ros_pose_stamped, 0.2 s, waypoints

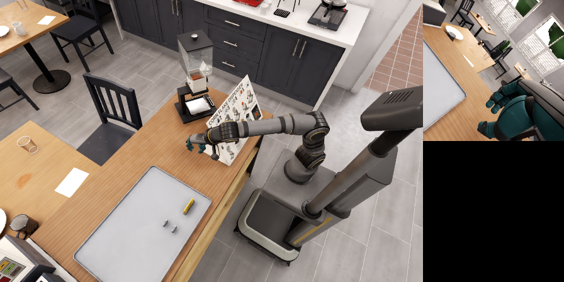R 469 310 1198, 11 1 -99, 98 14 11, 23, tips 13 22 104, 20 58 105, 6 58 105. Base. Camera 152 715 1991, 30 -49 -82, -85 -53 2
pose: {position: {x: 0.4687, y: 0.3097, z: 1.1979}, orientation: {x: 0.654, y: 0.755, z: 0.039, w: 0.036}}
gripper: {position: 0.0233}
thumb: {thumb_x: 0.0130, thumb_y: 0.0217, thumb_z: 0.1044}
index: {index_x: 0.0198, index_y: 0.0577, index_z: 0.1054}
middle: {middle_x: 0.0056, middle_y: 0.0575, middle_z: 0.1052}
base: {forward: 0.0000, left: 0.0000, turn_left: 0.000}

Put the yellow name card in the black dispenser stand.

pose: {position: {x: 0.4591, y: 0.3453, z: 1.1394}, orientation: {x: 0.667, y: 0.744, z: 0.026, w: 0.028}}
gripper: {position: 0.0234}
thumb: {thumb_x: 0.0131, thumb_y: 0.0214, thumb_z: 0.1045}
index: {index_x: 0.0198, index_y: 0.0569, index_z: 0.1054}
middle: {middle_x: 0.0056, middle_y: 0.0576, middle_z: 0.1052}
base: {forward: 0.0000, left: 0.0001, turn_left: 0.000}
